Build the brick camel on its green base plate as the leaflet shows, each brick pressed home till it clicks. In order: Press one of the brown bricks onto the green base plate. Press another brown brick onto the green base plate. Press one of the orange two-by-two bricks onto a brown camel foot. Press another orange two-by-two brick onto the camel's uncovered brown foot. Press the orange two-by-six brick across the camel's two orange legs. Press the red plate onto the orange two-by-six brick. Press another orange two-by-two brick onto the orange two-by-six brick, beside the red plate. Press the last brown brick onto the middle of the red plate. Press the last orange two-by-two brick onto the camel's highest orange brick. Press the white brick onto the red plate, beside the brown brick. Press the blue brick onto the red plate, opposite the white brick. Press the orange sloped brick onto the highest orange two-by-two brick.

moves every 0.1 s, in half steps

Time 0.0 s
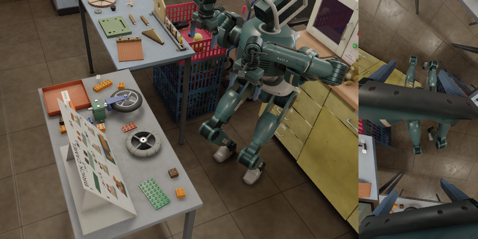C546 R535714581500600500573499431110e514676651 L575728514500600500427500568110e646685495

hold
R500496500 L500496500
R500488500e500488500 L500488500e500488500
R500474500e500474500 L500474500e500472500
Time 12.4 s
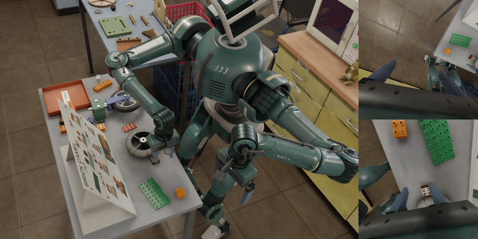C546 R493768459500600500408500460052e448700518 L546716391500600500443500582110e617684390

R454518540
R474522521
R491514508
R497504501
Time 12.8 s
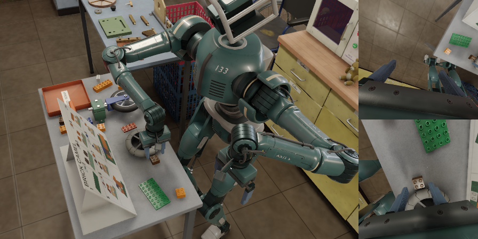C546 R486772464500600500408500460052e444701525 L546716391500600500443500582110e617684390

hold
hold
hold
R501516498500494500500
R499532496500492500500
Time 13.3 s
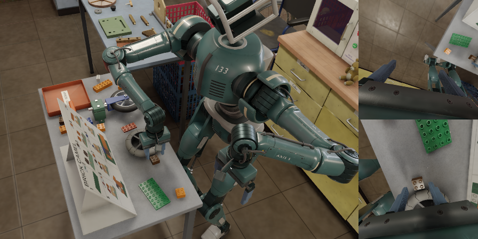C546 R486774464500600500410500457052e445702525 L546716391500600500443500582110e617684390

R499538497500494500500
R500532500
R502520501
hold
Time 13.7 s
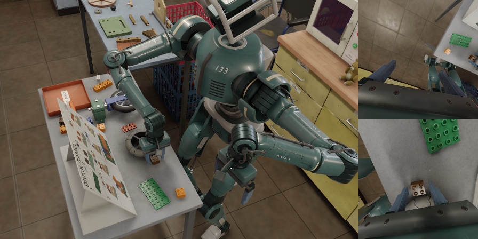C546 R486779464500600500410500456052e446705524 L546716391500600500443500582110e617684390

hold
R500500500500500500468
hold
hold
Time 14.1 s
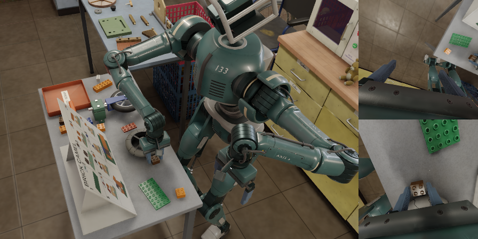C546 R486780464500600500410500456037e446705524 L546716391500600500443500582110e617684390

hold
hold
hold
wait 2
R499484496
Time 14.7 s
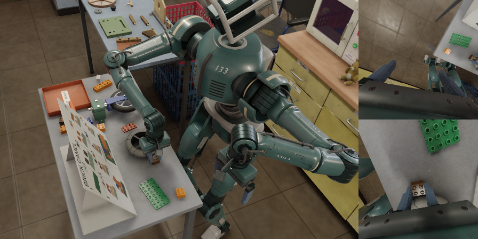C546 R486780464500600500410500456030e446705524 L546716391500600500443500582110e617684390

R502468488
R506460460500496500500
R509462432500492500500
R512470407500490500500
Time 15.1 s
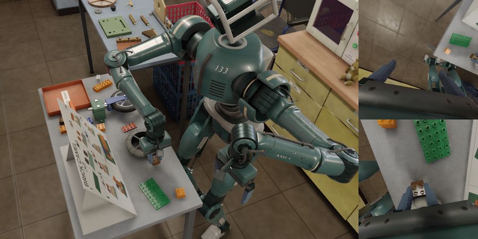C546 R487772456500600500412500453030e448702518 L546716391500600500443500582110e617684390

R514480395500490500500
R516490388500490500500
R516498390497490501500
R516510396497490501500
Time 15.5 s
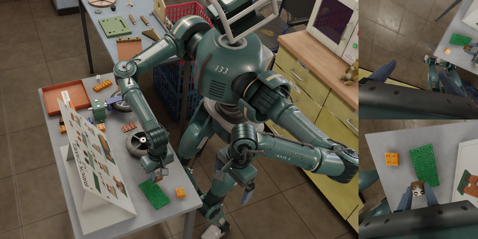C546 R490769433500600501415501447030e460702501 L546716391500600500443500582110e617684390

R514518408500492500500
R509522438500494500500
R504524468497496501500
R500518487
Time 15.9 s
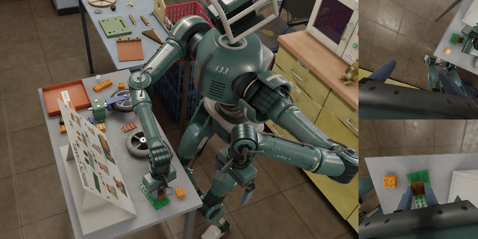C546 R492773419500600501418501443030e473705490 L546716391500600500443500582110e617684390

hold
hold
hold
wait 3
R498506499
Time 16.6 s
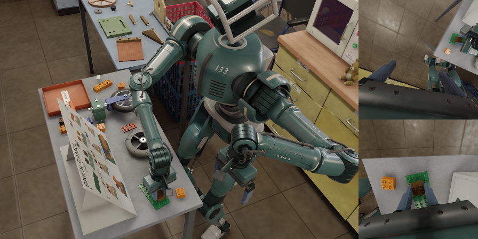C546 R492774419500600500418500443030e473705490 L546716391500600500443500582110e617684390

R496512501
R497512501
R499508502
R500506500
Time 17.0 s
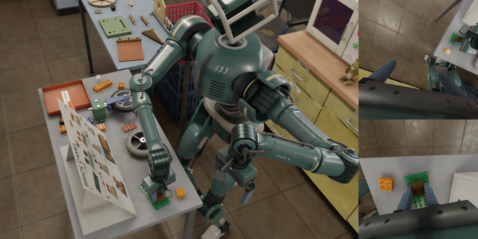C546 R492776419500600500418500443030e473706490 L546716391500600500443500582110e617684390

R500508500
R500512500
R500518500
R500526500502500501500
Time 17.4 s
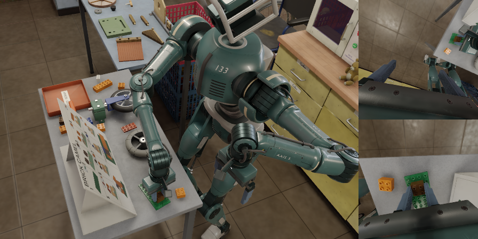C546 R492777419500600500418500443030e473706490 L546716391500600500443500582110e617683390

R500532500504500501500 L499502497
R499534502
R499534502504500499500
hold
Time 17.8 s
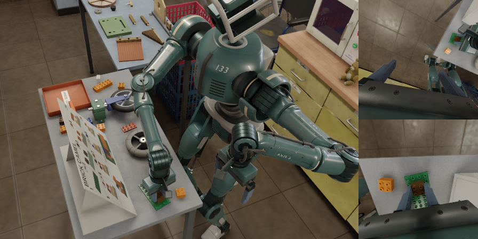C546 R492777419500600501418500443030e475706489 L546716392500600500443500582110e617683390

hold
R499516502500500500500
R499502502
R500496500
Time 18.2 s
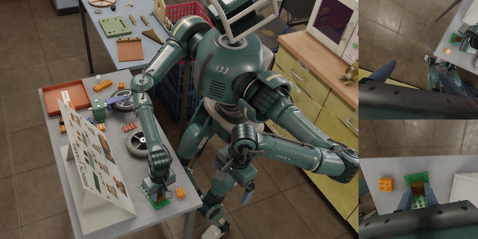C546 R492777418500600501418501443030e474706490 L546716391500600500443500582110e617684390

R501494498498502499500
R503496499
R500502500
R500508500
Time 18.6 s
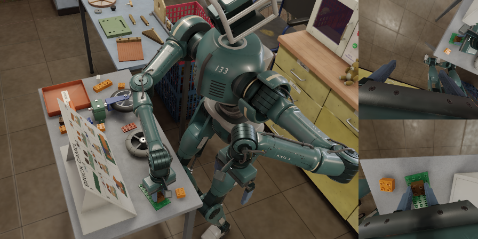C546 R492776418500600500418500443030e474706490 L546716391500600500443500582110e617684390

R500508500
R500510500
R500516500
R500522500502498501500
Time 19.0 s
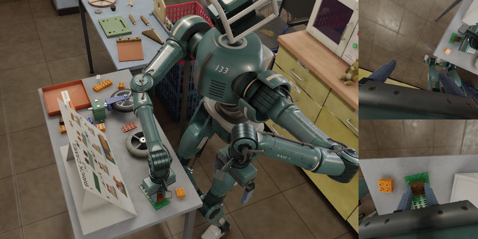C546 R492777418500600500418500443030e474707490 L546716391500600500443500582110e617683390

R500528500504498501500
R500526500
hold
hold
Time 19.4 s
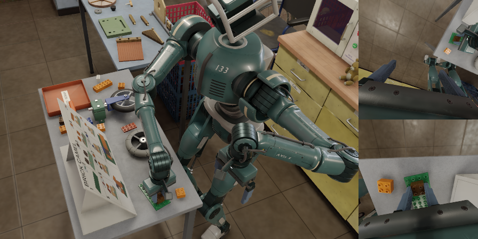C546 R492778418500600501418500443030e476707489 L546716392500600500443500582110e617683390

R499514502
R500504500500500500513
R500502500
hold
